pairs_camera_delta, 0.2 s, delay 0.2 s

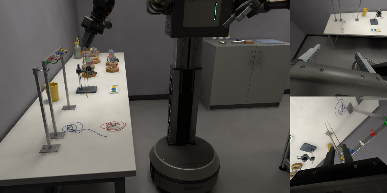R -278 -241 1078, -46 85 25, -38 7 -92, 25. L 402 -345 1066, -73 69 -4, -13 -7 99, 110. Camera 1346, 0 -92 -38

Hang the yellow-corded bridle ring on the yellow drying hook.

R: position x=-35 y=-17 z=+40 rotation rx=+16.1 ry=-26.5 rz=-8.2 grip=-2 | L: position x=+0 y=+0 z=+0
